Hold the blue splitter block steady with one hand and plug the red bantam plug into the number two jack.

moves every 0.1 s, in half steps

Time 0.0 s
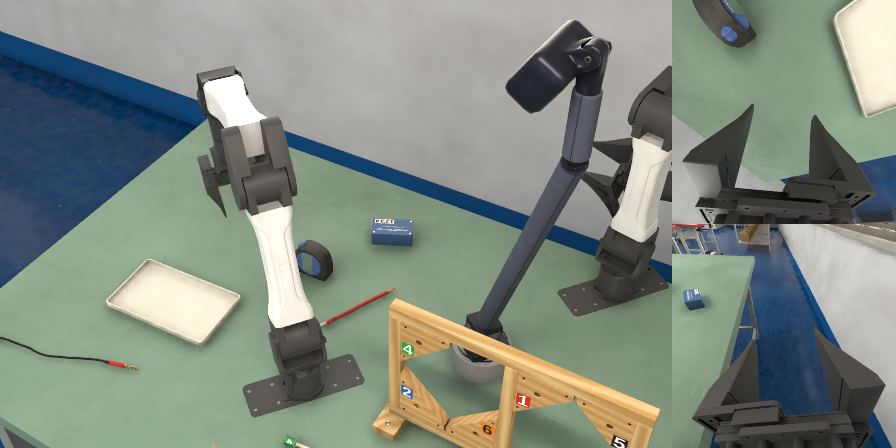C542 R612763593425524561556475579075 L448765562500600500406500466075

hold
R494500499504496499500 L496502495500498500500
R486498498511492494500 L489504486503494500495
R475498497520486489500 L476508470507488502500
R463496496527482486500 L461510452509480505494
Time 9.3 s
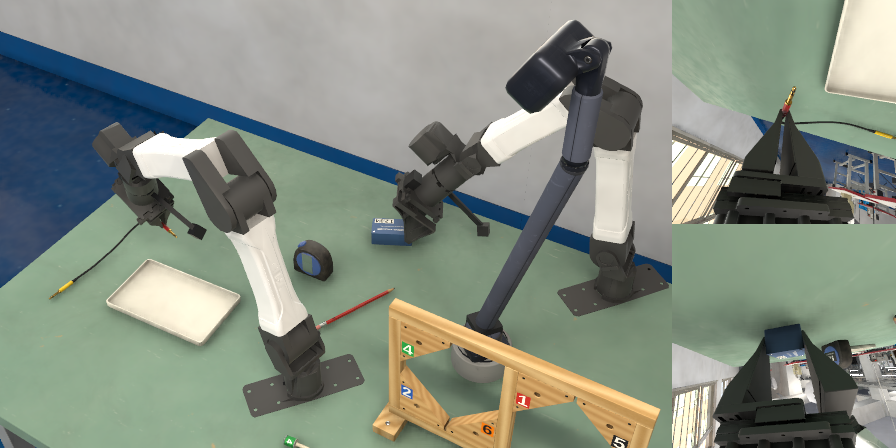C542 R526794570437577504490498401044 L408777568484587546433524430006

L588496591508524491500
L599498582508524491500
L605500574505524491500
L609502566505524491500
L614504560507524492500
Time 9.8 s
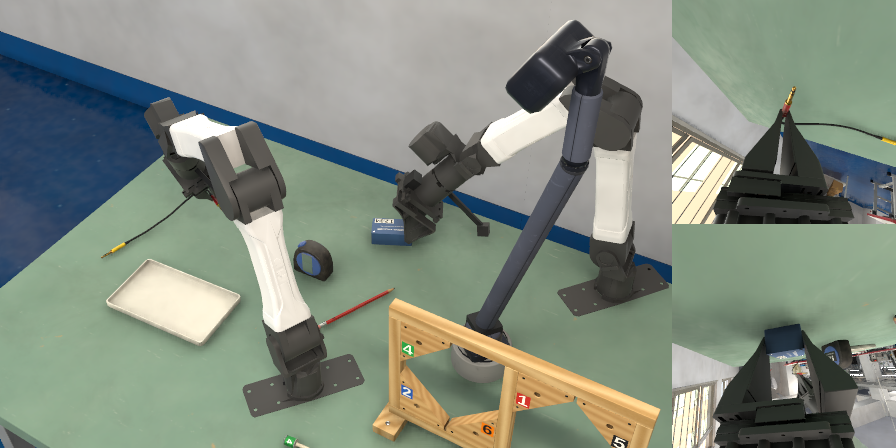C542 R526794570437577504490498401044 L432777586499585552423533446006

L620504550507524492500
L621506542505522491500
L626506535505522491500
L627506531505524491500
L630508525505524491500
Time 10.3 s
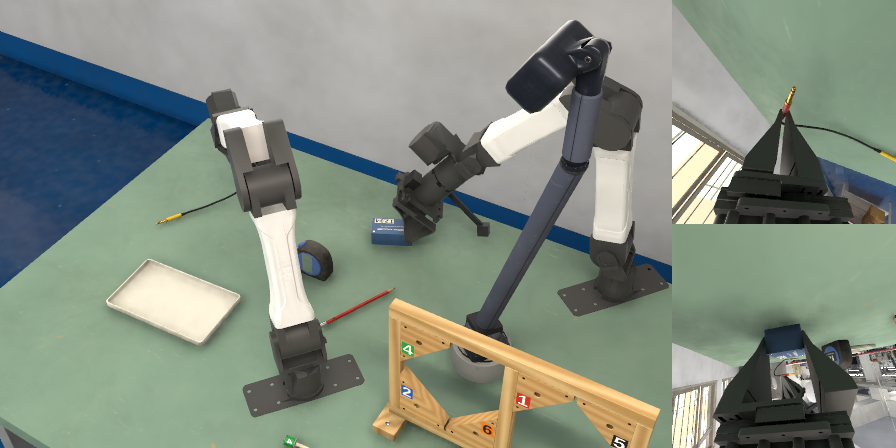C542 R525794570437577504490498401044 L460779595515583554416540463006

L629510517504524489500
L628514513504524489500
L627514511504526489500
L624516508503526488500
L622516505503526488500
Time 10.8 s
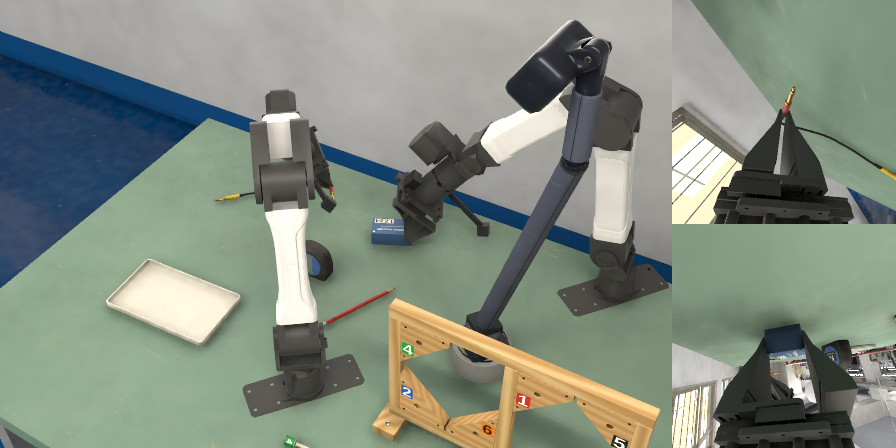C542 R525794570437577505490498401044 L489782597533579551415548481006

L613518504501528489500
L604518502501528489500
L587518500500526487500
L571518499501524489500
L554516500501520492500
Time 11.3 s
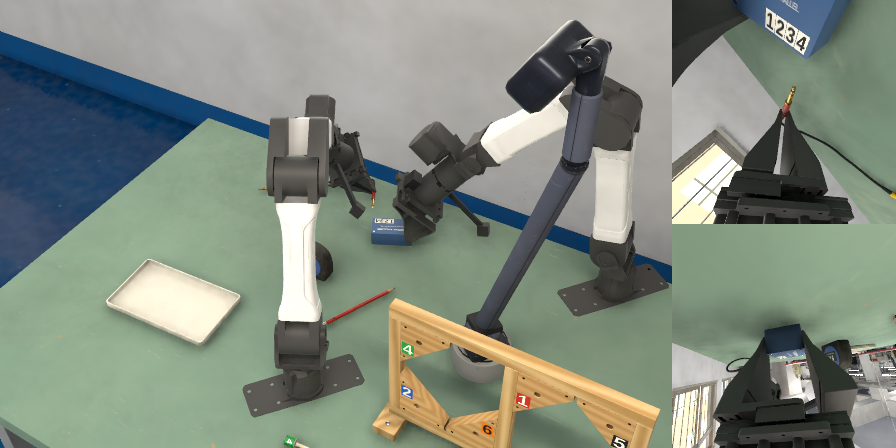C542 R525794570437577505490498401044 L510786597550575543417556499006

L543514499501518492500
L529510498501512494500
L519506498
L508502501
hold
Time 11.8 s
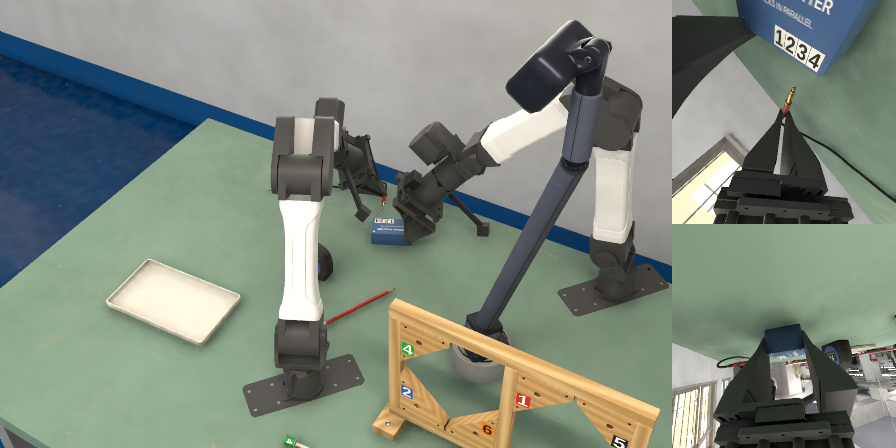C542 R525794570437577505490498401044 L515788597555574540419558504006

hold
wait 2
L504506499497500500500
L508510497497496500500
L511516491496494501500
L512518486494492502500
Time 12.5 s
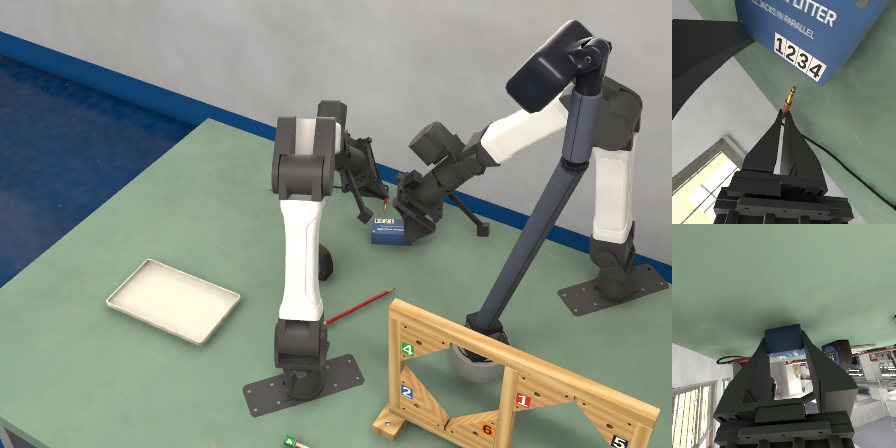C542 R525794570437577505490498401044 L516789596554574540418558502006

L509514485
L504508486
L501502489
L499500493
hold
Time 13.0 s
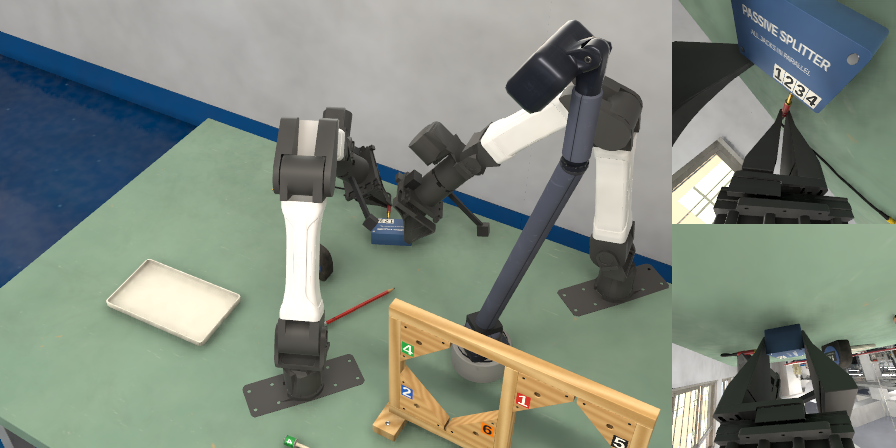C542 R525794570437577505490498401044 L517792593552576539418557499006

hold
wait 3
L498496497501498502500
L496494495503498500500
L497496492503498500500
L501498494
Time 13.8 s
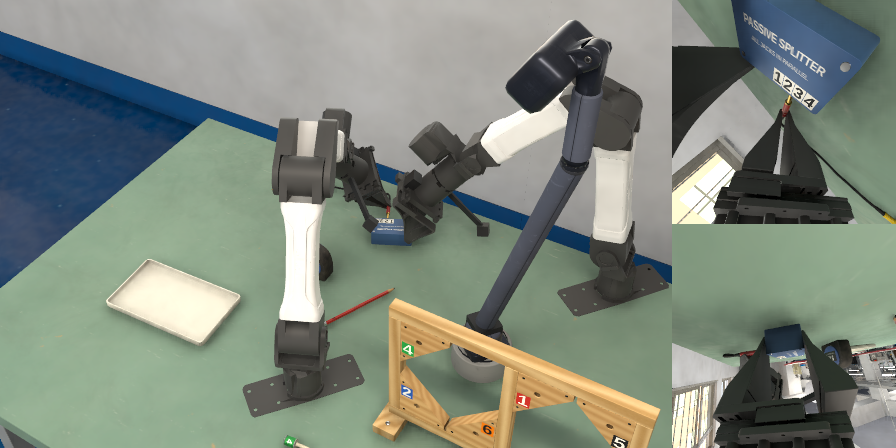C542 R525794570437577505490498401044 L517791592552576540418557499006

L499498493
L499500493
R568550476490504465500 L500502490498500501500
R569550481 L500504487497500500500
R569550484493506465500 L502502483494500499500
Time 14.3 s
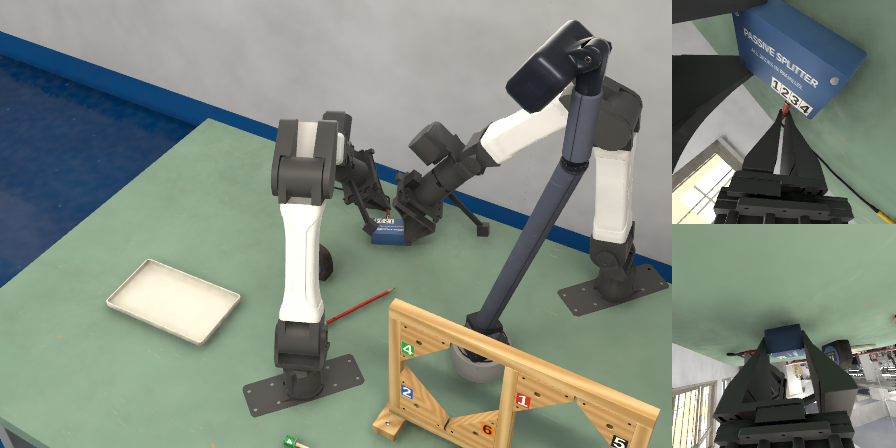C542 R525794570437577505490498401044 L516792590551576540417556499006

R568550486 L502502480494500499500
R568548486494506467500 L502502483
R567550485
hold
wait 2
R567548495495508465500 L503506472488502497500
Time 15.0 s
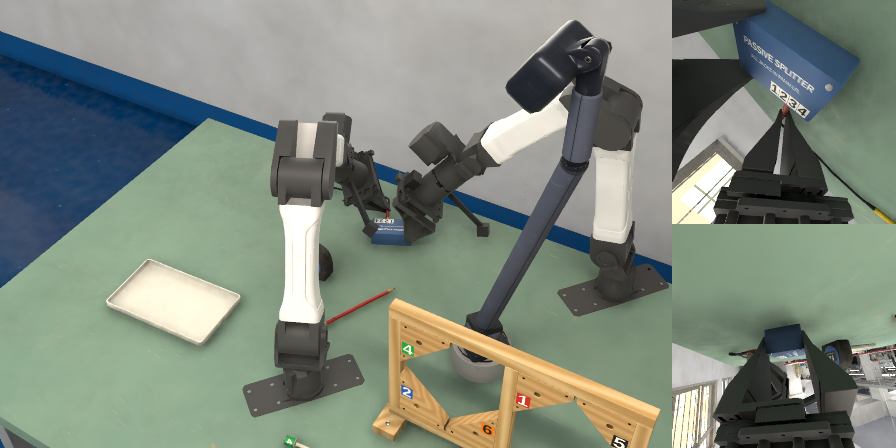C542 R525794570436577505490498401044 L516792589551576541417556499006

R568546505501510466500 L503508459483502498500
R567544516507512467500 L502514442475502497500
R565540530512516467500 L502518422468504498500
R567538546518522465500 L505522409462504497500
R569536560524526466500 L505524394453504496500
